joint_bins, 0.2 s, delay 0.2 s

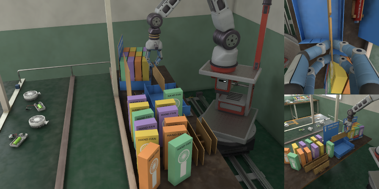R joints 43 18 117 4 41 4, 650 -318 215, 8 -1 -100, 64 -77 6, 0, tips 18 -7 146, 18 7 146, -18 7 146, -18 -7 146. Torso joints 381. Base. Camera 1988 414 834, -75 -46 -47, -50 86 -4

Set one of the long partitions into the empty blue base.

128 133 130 129 121 127 0 128 128 128 128 128 128 128 128 128 128 128 128 128 128 128 128
